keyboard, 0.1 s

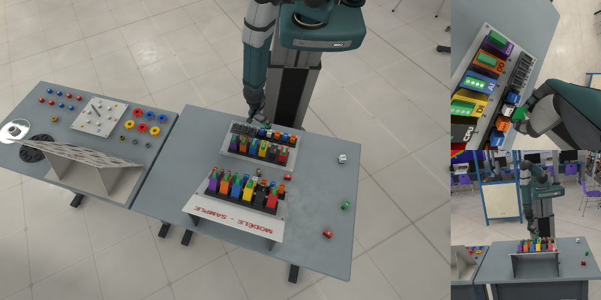R 134 939 697, 63 75 -18, -48 57 67, 14, tips 15 26 124, 15 64 125, 7 44 63. Base. Camera 1044, -4 86 52, 100 5 0

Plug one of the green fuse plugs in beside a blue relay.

> a9 f2 w3 i4 e7 x14
